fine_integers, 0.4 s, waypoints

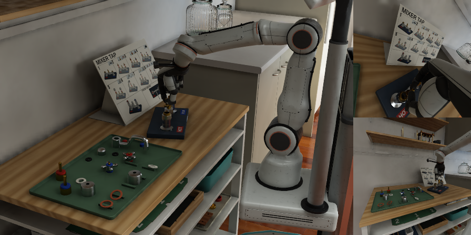R 517 -166 131, 0 1 -100, 57 -82 -1, 0, tips 24 52 155, 26 77 157, 9 63 92, -14 60 82, -31 59 74. Base. Camera 106 1601 857, 19 -90 -40, -98 -21 1
51654,-16575,13113,-29923,-9333,40,0,2431,5246,15452,2610,7703,15717,910,6292,9173,-1446,5965,8184,-3088,5876,7415,0,0,0

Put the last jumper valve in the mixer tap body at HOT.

51728,-16681,12566,-30027,-9338,22,25,2497,5672,15296,2728,7271,15522,902,6266,9252,-1473,6000,8163,-3038,5871,7404,-3,5,-2
